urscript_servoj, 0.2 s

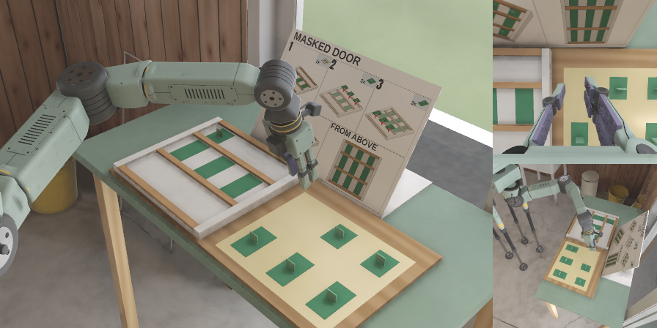R joints -46 102 85 88 93 85 -56, 857 28 106, 31 7 -95, 22 -97 0, 33. Torso joints 617. Camera 273 -821 854, 39 72 -58, 88 -48 -1
servoj([-0.8018, 1.7848, 1.4768, 1.5292, 1.6301, 1.4897, -0.9710])
rq_move(184)
set_torso([0.617])

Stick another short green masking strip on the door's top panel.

servoj([-0.6896, 1.7787, 1.4986, 1.5060, 1.6516, 1.4924, -1.0565])
set_torso([0.618])
